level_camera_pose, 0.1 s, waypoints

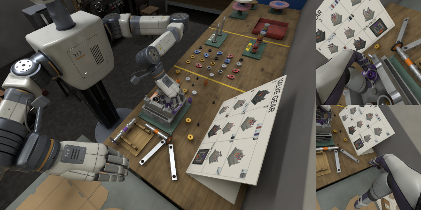R -170 405 112, 0 100 0, 100 0 6, 96, tips 15 -12 123, 21 106 124, 4 106 125, -13 107 122, -28 104 102. L 15 544 409, 0 100 0, -80 0 60, 29, tips 15 -26 125, 24 -69 125, 6 -70 125, -10 -41 62, -22 -39 57. Camera 657, -5 80 60, 100 6 0
R458601278500600500600500506096t500500500i500500500m500500500r500500500l500500500 L504636352500600500420500560029t500500500i500500500m500500500r500500500l500500500

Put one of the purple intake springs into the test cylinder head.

R458601278501600500600499506096 L505632353500600500420500560030i500501500m500501500r500500502l501500502
